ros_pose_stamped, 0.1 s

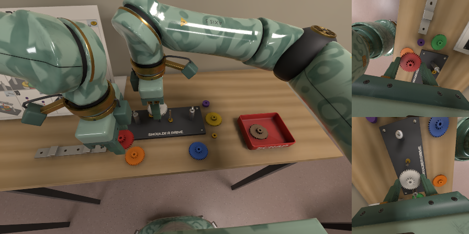R 459 26 89, 0 0 -100, -100 0 0, 52. L 363 110 100, 1 0 -100, 100 1 1, 52. Base. Camera 201 -6 402, 57 -5 -82, -9 -100 0
right_pose: {position: {x: 0.4594, y: 0.0259, z: 0.0894}, orientation: {x: -0.707, y: 0.707, z: -0.001, w: 0.000}}
right_gripper: {position: 0.0517}
left_pose: {position: {x: 0.3632, y: 0.1100, z: 0.0997}, orientation: {x: 0.703, y: 0.711, z: 0.002, w: 0.003}}
left_gripper: {position: 0.0519}
base: {forward: 0.0000, left: 0.0000, turn_left: 0.000}

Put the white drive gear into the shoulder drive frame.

right_pose: {position: {x: 0.4595, y: 0.0260, z: 0.0868}, orientation: {x: -0.707, y: 0.707, z: -0.001, w: 0.001}}
right_gripper: {position: 0.0429}
left_pose: {position: {x: 0.3632, y: 0.1099, z: 0.0998}, orientation: {x: 0.703, y: 0.711, z: 0.002, w: 0.003}}
left_gripper: {position: 0.0429}
base: {forward: 0.0000, left: -0.0001, turn_left: 0.000}
